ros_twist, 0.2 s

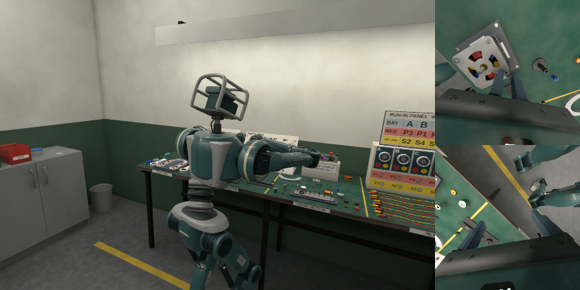R 319 -41 127, 2 0 -100, -97 25 -2, 100. L 471 182 86, 2 -1 -100, 90 -44 2, 17. Base. Camera -785 -731 611, 72 65 -23, 67 -74 2

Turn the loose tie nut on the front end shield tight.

right_twist: {linear: {x: 0.000, y: 0.000, z: 0.000}, angular: {x: 0.00, y: 0.00, z: 0.00}}
right_gripper: {position: 0.100}
left_twist: {linear: {x: 0.000, y: -0.001, z: 0.002}, angular: {x: -0.03, y: 0.02, z: 1.03}}
left_gripper: {position: 0.017}
cmd_vel: {linear: {x: 0.000, y: 0.000}, angular: {z: 0.00}}
